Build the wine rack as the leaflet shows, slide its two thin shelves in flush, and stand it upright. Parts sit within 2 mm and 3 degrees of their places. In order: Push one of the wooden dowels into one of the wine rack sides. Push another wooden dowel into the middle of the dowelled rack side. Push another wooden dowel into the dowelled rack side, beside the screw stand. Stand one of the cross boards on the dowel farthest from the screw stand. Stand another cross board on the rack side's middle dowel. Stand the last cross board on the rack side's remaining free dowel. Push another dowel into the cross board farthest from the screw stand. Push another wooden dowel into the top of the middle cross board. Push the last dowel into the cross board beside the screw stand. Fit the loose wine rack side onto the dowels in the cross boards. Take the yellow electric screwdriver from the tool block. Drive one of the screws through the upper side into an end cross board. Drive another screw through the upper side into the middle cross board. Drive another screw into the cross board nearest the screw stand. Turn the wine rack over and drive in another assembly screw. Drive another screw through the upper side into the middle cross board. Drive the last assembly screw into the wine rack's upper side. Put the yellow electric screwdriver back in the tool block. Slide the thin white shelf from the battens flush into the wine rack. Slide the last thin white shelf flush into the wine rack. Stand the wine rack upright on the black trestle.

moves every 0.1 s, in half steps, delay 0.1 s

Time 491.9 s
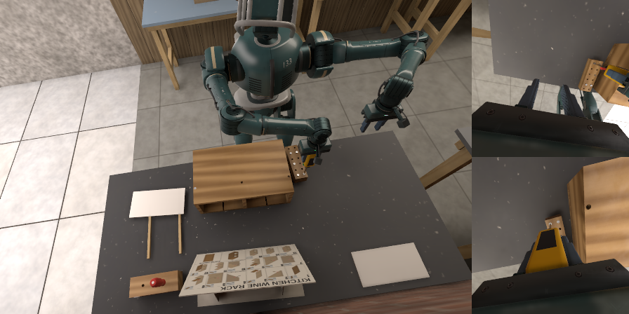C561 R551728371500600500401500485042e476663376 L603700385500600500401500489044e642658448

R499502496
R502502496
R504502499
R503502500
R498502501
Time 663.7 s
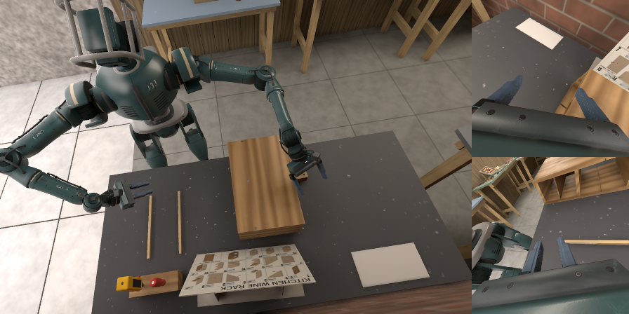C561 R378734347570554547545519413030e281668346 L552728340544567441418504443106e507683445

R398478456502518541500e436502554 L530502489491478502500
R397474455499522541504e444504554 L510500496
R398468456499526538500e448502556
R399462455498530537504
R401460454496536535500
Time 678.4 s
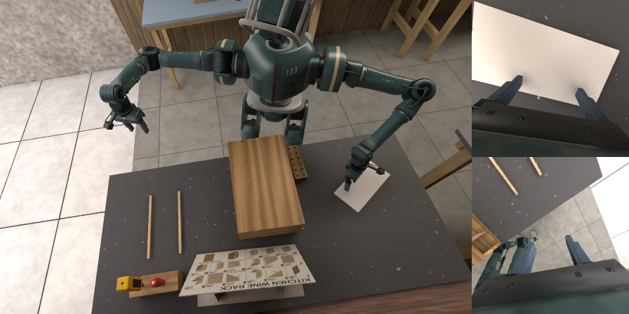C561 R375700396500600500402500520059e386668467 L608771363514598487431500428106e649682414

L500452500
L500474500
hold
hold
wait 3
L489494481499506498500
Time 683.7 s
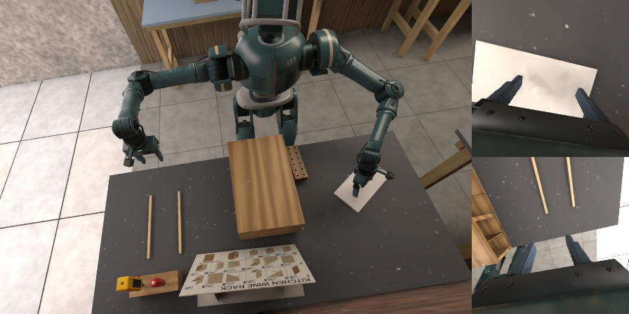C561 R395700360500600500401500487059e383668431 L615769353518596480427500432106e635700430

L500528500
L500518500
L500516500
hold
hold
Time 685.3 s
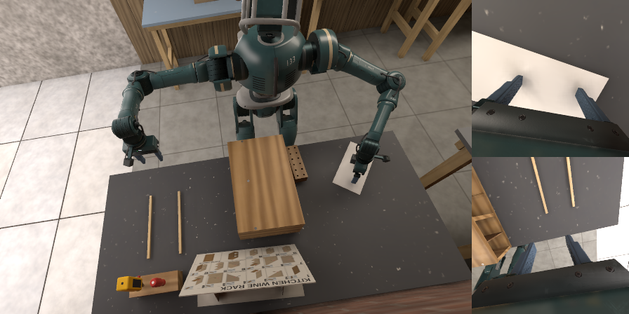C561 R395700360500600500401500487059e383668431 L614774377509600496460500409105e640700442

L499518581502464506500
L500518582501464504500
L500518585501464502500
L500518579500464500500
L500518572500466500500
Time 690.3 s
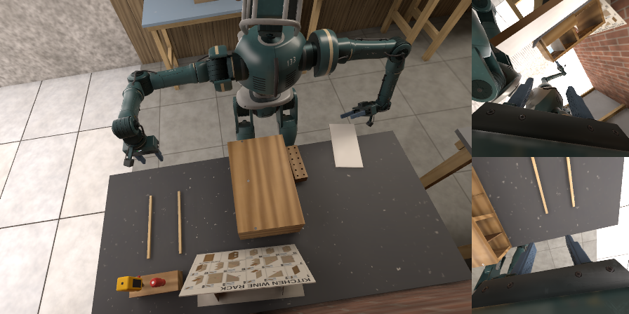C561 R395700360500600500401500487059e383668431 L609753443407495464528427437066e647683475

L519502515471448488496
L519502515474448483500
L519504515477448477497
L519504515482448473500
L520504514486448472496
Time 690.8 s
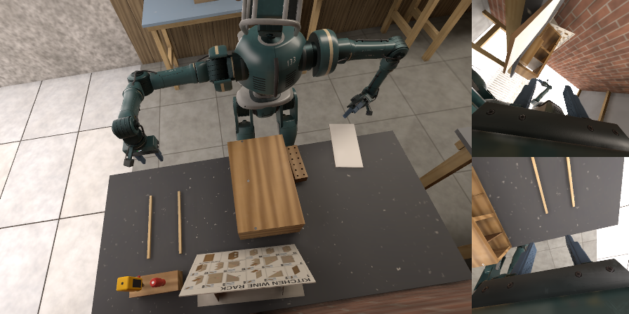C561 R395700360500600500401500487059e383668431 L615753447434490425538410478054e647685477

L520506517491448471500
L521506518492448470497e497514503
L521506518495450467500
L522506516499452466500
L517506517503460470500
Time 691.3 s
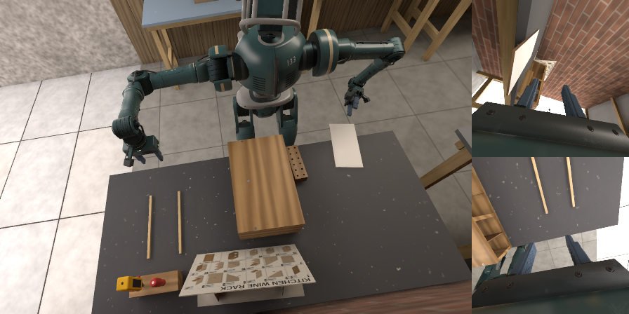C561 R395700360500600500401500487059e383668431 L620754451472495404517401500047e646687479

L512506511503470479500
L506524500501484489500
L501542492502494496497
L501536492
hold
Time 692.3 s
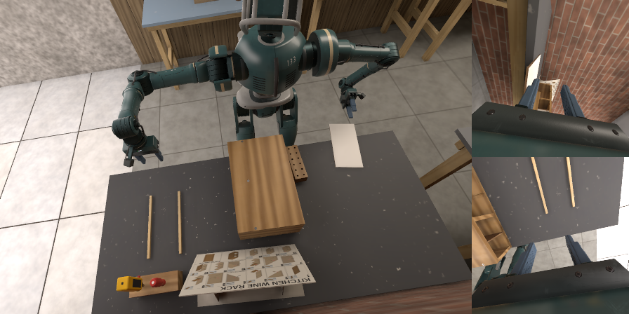C561 R395700360500600500401500487059e383668431 L623762452494500400500400500044e645694480

L492568475498500501500
L492572467
L493550450
L494520436e501508480
L495502427e509492476
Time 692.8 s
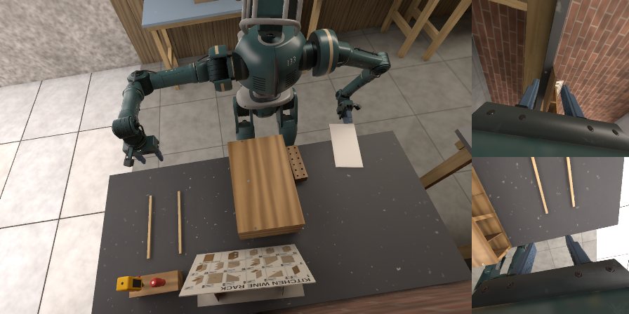C561 R395700360500600500401500487059e383668431 L621776443494499400500400501044e640706480

L496498429e508490479
L498498440
L497498454
L498500470
L498500483
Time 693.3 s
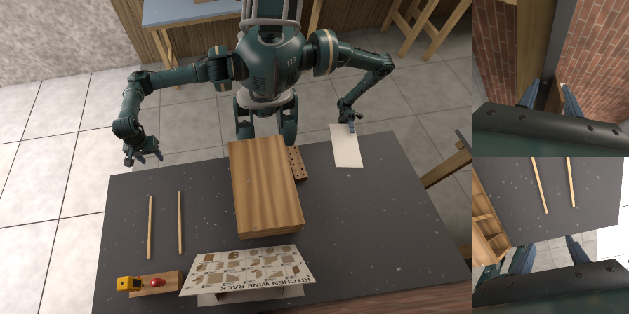C561 R395700360500600500401500487059e383668431 L620776428494500400500400500044e642704476

L499500493
hold
hold
L501500502500500500460
L501500502500500500460
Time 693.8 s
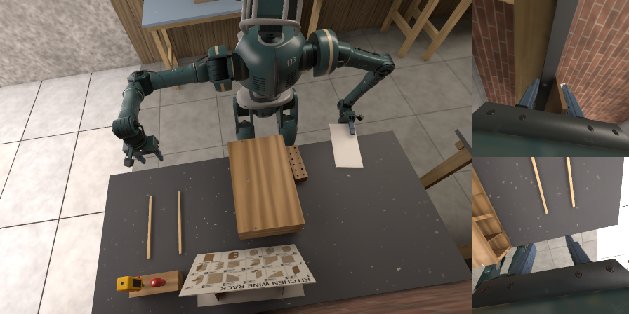C561 R395700360500600500401500487059e383668431 L620776427494500400500400500043e642704475

L501498502500500500461
hold
hold
hold
hold
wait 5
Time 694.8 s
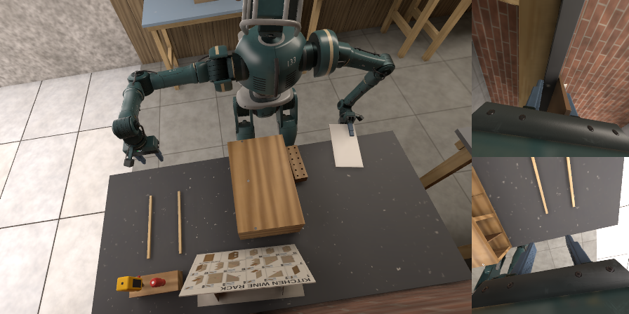C561 R396700360500600500401500487059e383668431 L620778427493502400500400498028e642704475

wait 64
L498498501500500500500
hold
hold
hold
L500500500
hold
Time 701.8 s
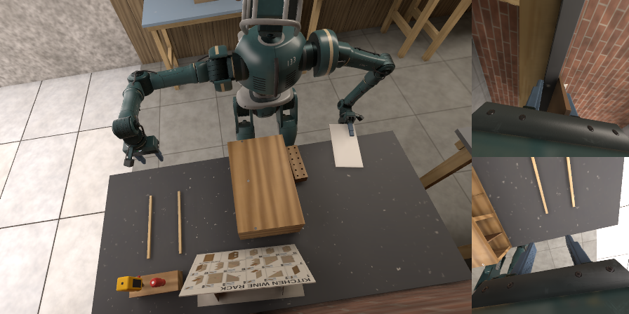C561 R395700360500600500401500487059e383668431 L620778427493503400500400497028e642704475

hold
hold
L500500500500500500512
hold
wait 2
L500500500500500500508
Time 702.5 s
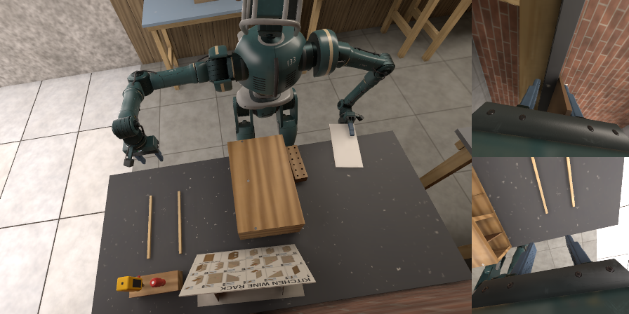C561 R395700360500600500401500487059e383668431 L620778427493503400500400497040e642704475

hold
hold
L500496503497500500500
L501488510496500501500
L502488514496498501500
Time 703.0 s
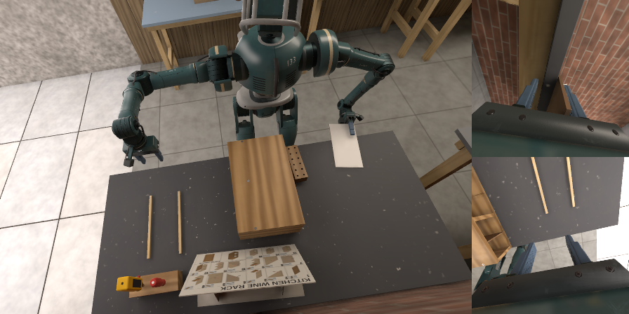C561 R395700360500600500401500487059e383668431 L620777427493502400500400498048e642704475

L502494514497500500488
L501496510
L500492506500500500500
L500492503
hold
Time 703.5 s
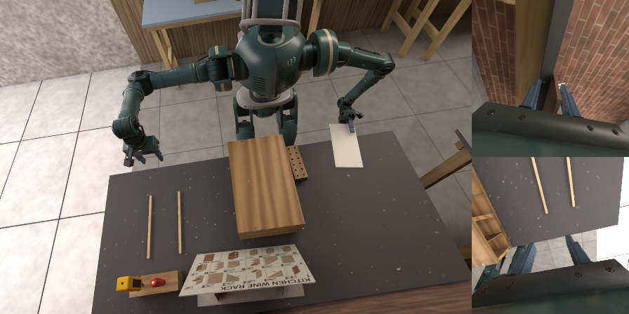C561 R395700360500600500401500487059e383668431 L620775430494500400500400500036e642703476

hold
L500500500500500500464
hold
hold
hold
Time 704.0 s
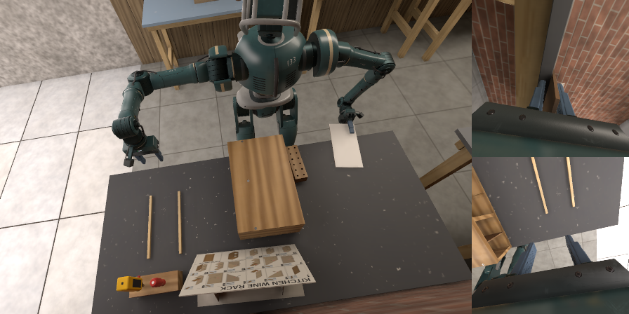C561 R395700360500600500401500487059e383668431 L620775430494500400500400500017e642703476

hold
hold
hold
hold
R524500495499490498504 L500482500
R550498488497476497509 L500462500
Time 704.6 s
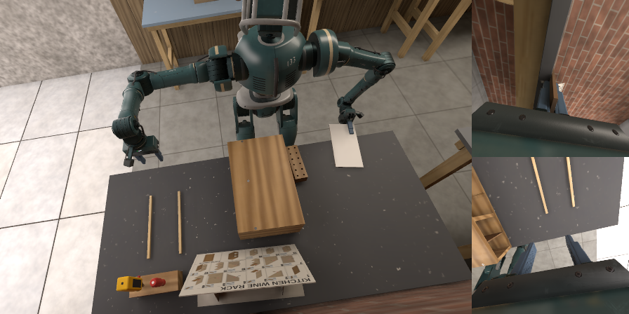C561 R396700360500600500401500486059e383668431 L620775430494500400500400500005e642703476

R578496482496464495500 L500450500
R595496478496456493505 L499450498497502500500
R605496474495450491500 L491452484492506491500
R606496476495450491505 L482452465487510479500
R606496476495450491500e523468459 L470442444481516469500
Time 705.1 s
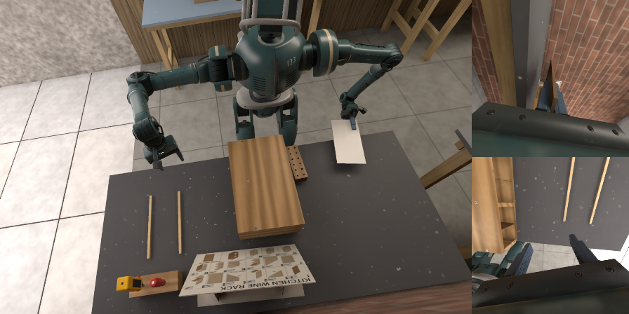C561 R418699355506600498413504451077e385664424 L619763427491498400496400502005e646693477

R606496476495452491505e527466455 L463430431477522462500
R605494474495452491500e532468451 L461424425474524459500
R604496476495450491505e536476447 L459422426474524459500
R605496477494450490500e540478446 L458422428476522457500
R605496477494452490505e545476448 L458424428476522457500
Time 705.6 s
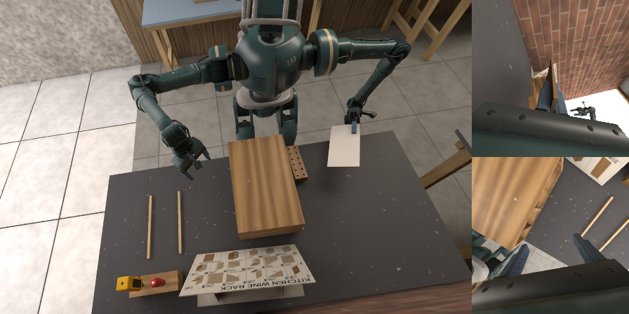C561 R446699349515599499443508418088e393656412 L609745410469486406464410526005e647683475

R605494477493452492500 L459424426474524459500
R605496477493452492505 L459426426474524459500
R605496477495450491500 L461426428476522457500
R605496477495450491505 L458426431476522457500
R605496477495452491500 L459428429474524459500
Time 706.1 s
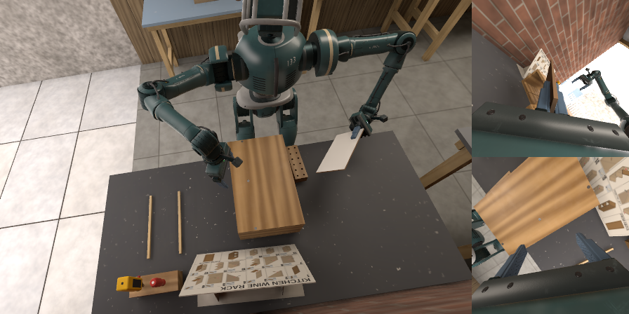C561 R473698343522598503485506401102e407651397 L598726391444484419442438553005e648675475

R605496477495452491505 L458432428474524459500
R605496477493452492500e581496453 L459446426474524459500
R601496478493452492500e583498459 L458460425475524456500
R585496481493460492500e572504466 L460482424475524456500
R563498487496470493500e555508475 L461500425476522457500
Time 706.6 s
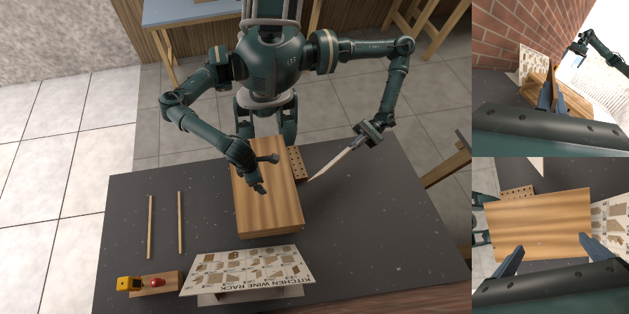C561 R500697338526596509528502404108e427650384 L587712372422495437440477577005e648679471

R533500492497484497500e532502488 L467512436480518465500
L475516453483514472500
R500500500500500500500 L486510475490508485500
L493504492496504495500
hold
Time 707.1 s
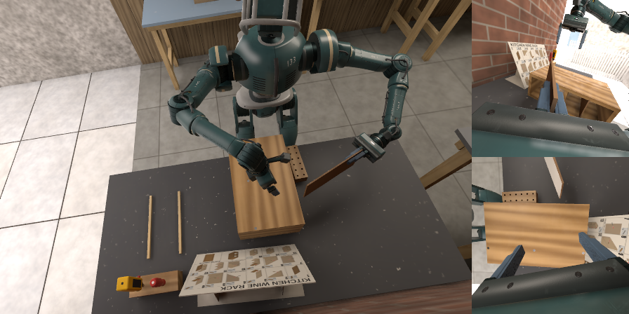C561 R507697336527596511538500407108e435651380 L581715359415507448448503586005e646690457

L501500502
hold
B499503498
B499508493
B498515488
B497521483
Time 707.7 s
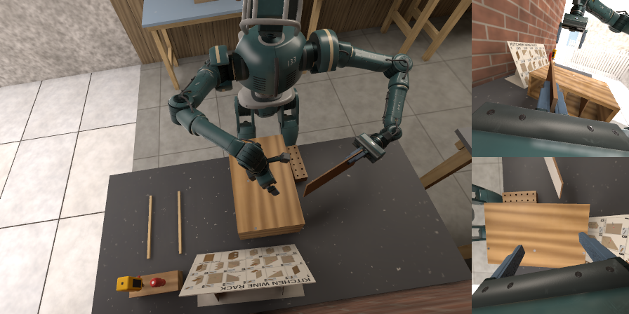C561 R507697337527596511537500407108e436651381 L581715359414507449449503586005e647690456

B497526479
B496530475
B496534472
B496536470
B496537470
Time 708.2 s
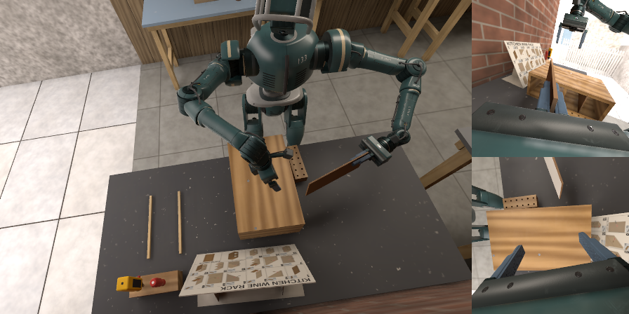C561 R510697341528596509530500404108e442651391 L586715357410507456456503590005e659690449

R500500500 B496537470
B496536470
B496534472
B496531475
B496527478
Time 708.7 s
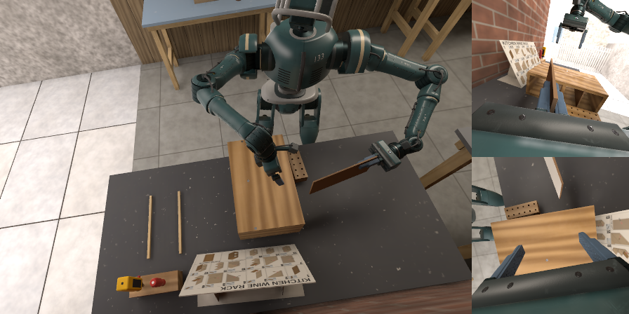C561 R514697346529596506519500402108e453651403 L592715354406507466466503594005e675690437

B497522481
B498516486
B499510491
hold
hold
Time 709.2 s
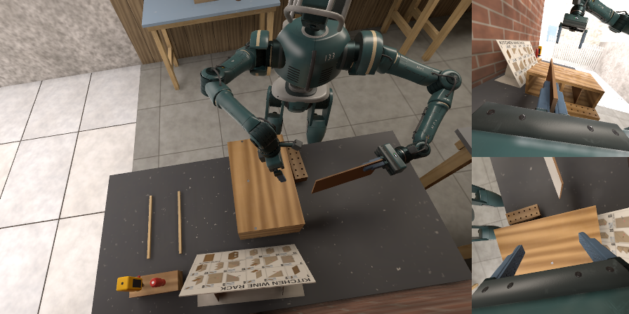C561 R517697349529596504513500401108e459651410 L595715352404507472472503596005e683690430

hold
R503520500 L492532497
R508538501 L483566493
R510548499 L478584493
R510548499 L478582493
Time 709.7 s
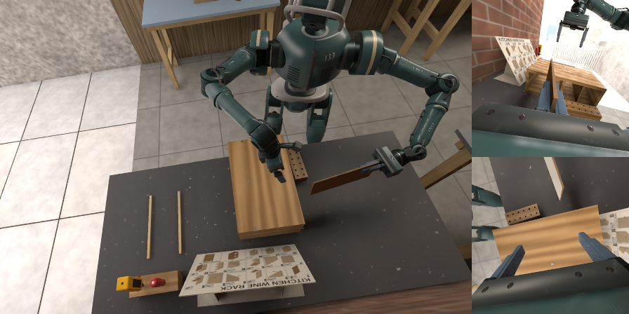C561 R518700349529596504513500401108e459653409 L593721351404507472472503596005e681694428

R510548502 L479580494500498500500
R508544501 L481576493
R506528500 L488548495
hold
L500500500
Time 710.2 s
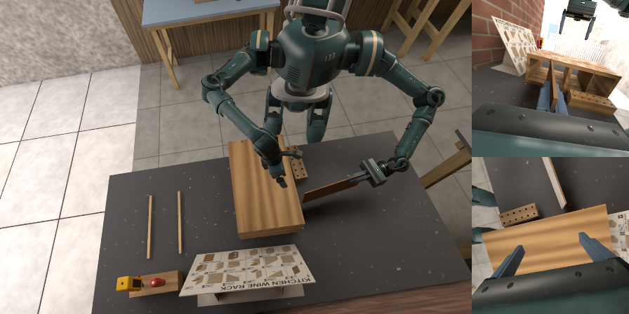C561 R520711349529596504513500401108e459658408 L588740350404507472472503596005e675706425

hold
hold
L500498500
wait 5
L503498500
hold
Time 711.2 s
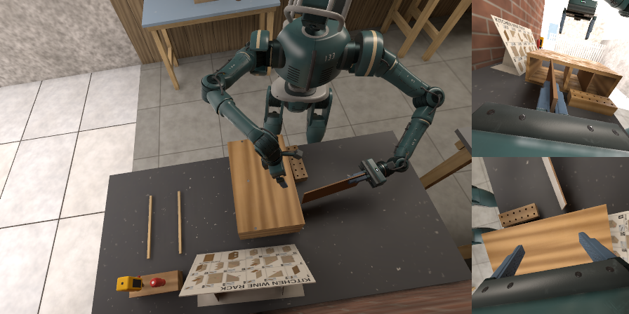C561 R520711349529596504513500401108e459658408 L588740350404507471472503596005e675706425

L500498500
hold
hold
L496506495
L492512491
L488516489500502500500
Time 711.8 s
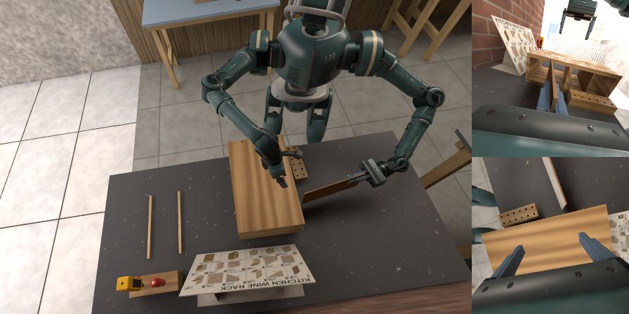C561 R520711349529596504513500401108e459658408 L588741350404507471472503596005e675706424

L486516491
L488516489
L489514491
L495508494
hold
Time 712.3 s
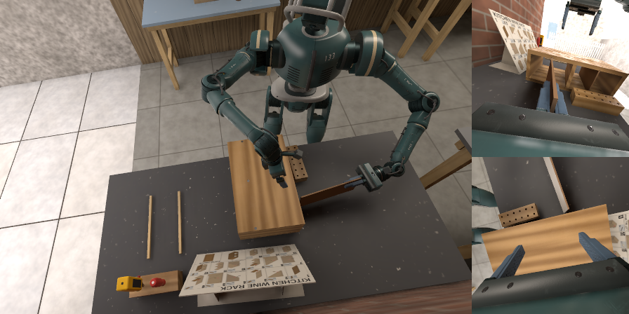C561 R520711349529596504513500401108e459658408 L586745347404507472473503596005e671709421

hold
L500500500
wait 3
R499506498 L494498500499500498500
R499512496500500503500 L487498498
R498518494 L486498496
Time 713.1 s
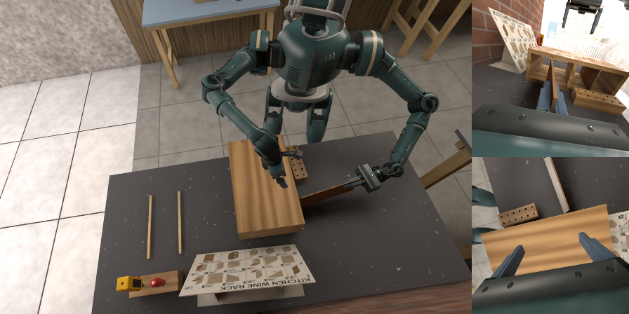C561 R520712349529596504513500401108e459658408 L585746347404508472472503596005e671710421

R499520493498500504500 L487500498500502500500
R499522493500500506500 L492498499
R499522493
R499524493500500503500 L497496503500500503500
R498524494498500504500 L497496505
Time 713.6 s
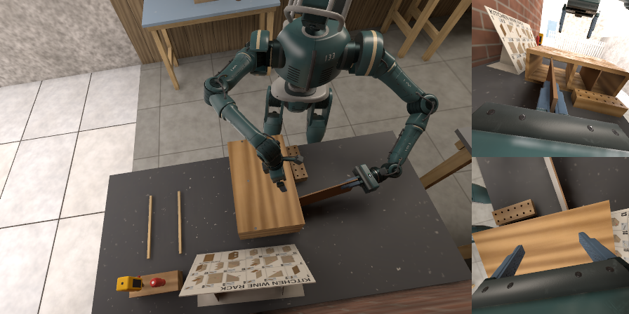C561 R520717347526597504513500401108e461660406 L582745346404509473473503596005e670710420

R499524493500500506500 L497500505500500506500e501498502
R499522493500500506500 L500504506498500507500e497504500
R499522493 L498508504499502508500e492512499
R498522494498500504500 L497508503499502508500
R498524494498500504500 L496508501
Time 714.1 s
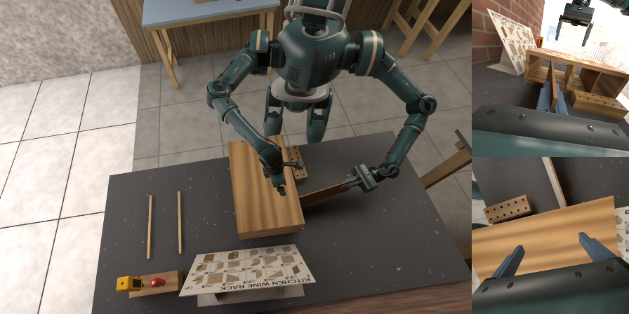C561 R519724345522598503513500401108e463662405 L582746347404504472472502596005e669711420

R499524493500500506500 L496504501501504504500
R499522493 L497502500504506505500
R499522493498500504500 L496502495504506505500
R498522494498500504500 L496500490503510503500
R498524494500500506500 L500500484501514502500
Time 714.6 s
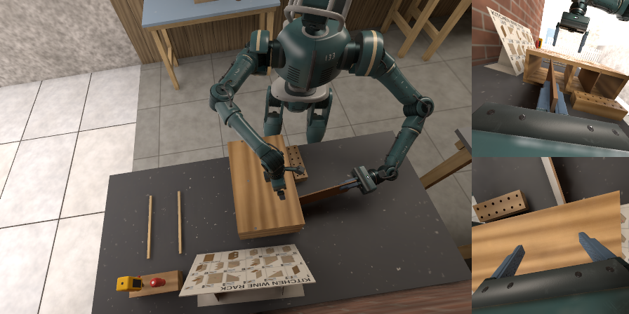C561 R519730344518598502513500401108e465664403 L581748346403501474474500597005e667713419

R499524493 L498500480500514500500
R499522493500500503500 L496500480500514500500
R498518494500500503500 L494500478500514500500
R499514496500500503500 L494500478500514500500
L497500487498510501500
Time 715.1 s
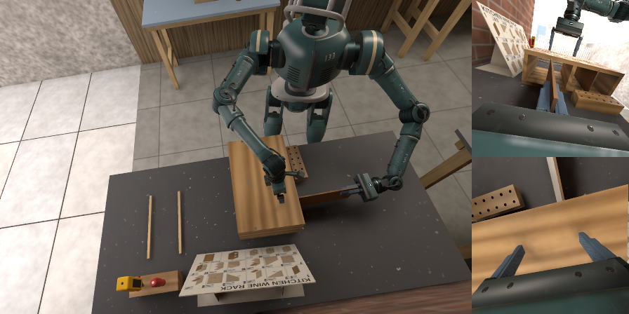C561 R519735342515599503513501401108e467667402 L581748340401502485485500599005e661713412

R500502500498500501500 L499500496
hold
hold
R500508500 L489500499
R500518500 L476500497
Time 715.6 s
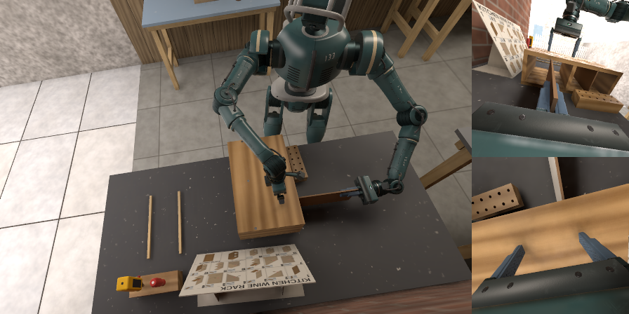C561 R519736342514599502513500401108e468667401 L581748339401501488488500599005e657714409

R500522500 L461500495
R500520500e503500500 L458500494500500497513
Re503504497 L470502497
hold
L499502496
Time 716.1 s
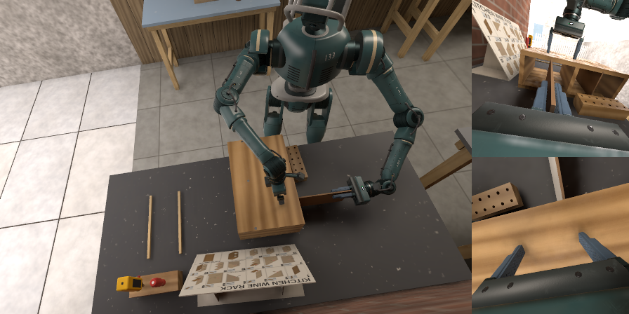C561 R519738342514599503513501401108e469667401 L573748338401502488488501599018e654715407

L497502497
L490502498
L480502496
R500520500 L462500493
L447500491
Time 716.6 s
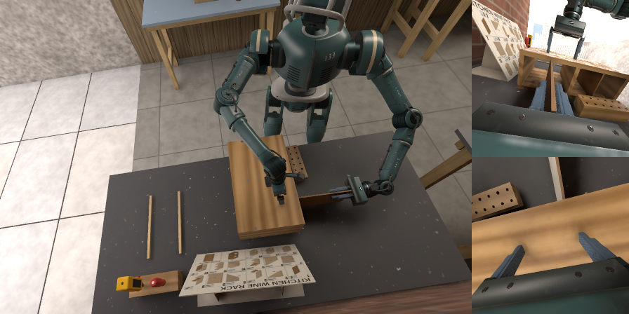C561 R519738342514599502513501401108e469668401 L570748338401502488488501599018e653715406

L431502491
L423502491
L413502489
L409504487
L406504487e434506473
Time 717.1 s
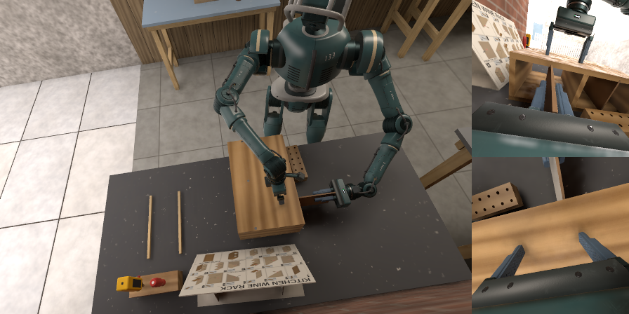C561 R519738342513599502513501401108e469668401 L551748336401502488488501599018e643718402

L406504487e432502474
L403502487
L406504487
L407502485
L413502486
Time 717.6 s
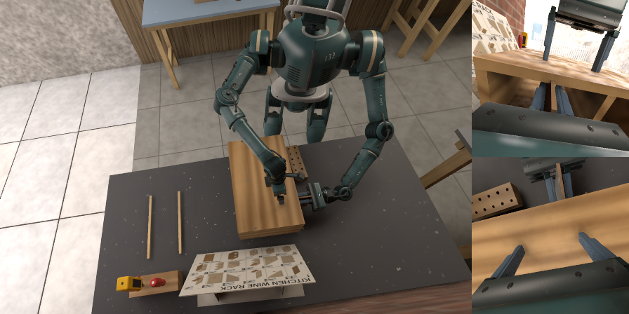C561 R519738342513599502513501401108e469668401 L527748333401502488488501599018e624719396

L435502490
L462504493
L482504495
L489502496
hold
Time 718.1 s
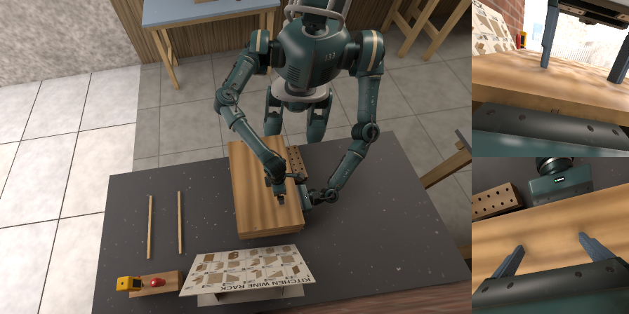C561 R519738342513599502513501401108e469668401 L515748331401502488488501599018e609718394

hold
R500496500 L515502502500500500503
R498472501 L542502506500500500508
R490438506499506498500 L578502506
R475422517500514500496 L598496512500500500504
R447438531501528502500 L604498521e605496520
